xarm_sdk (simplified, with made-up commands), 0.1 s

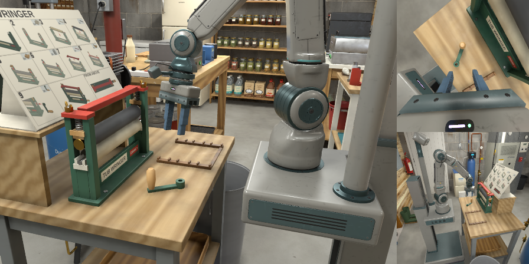R 382 95 166, 9 16 -98, 87 -48 0, 46. Base. Camera 92 895 461, 25 -91 -34, -96 -27 2
arm.set_servo_cartesian([381.6, 95.1, 166.4, 180.0, -10.7, 61.0])
arm.set_gripper_position(355)
base.move(0.0, 0.0, 0.0)

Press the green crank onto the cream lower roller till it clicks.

arm.set_servo_cartesian([365.5, 110.1, 133.2, 179.8, -12.4, 87.0])
base.move(-0.1, 0.0, 0.0)
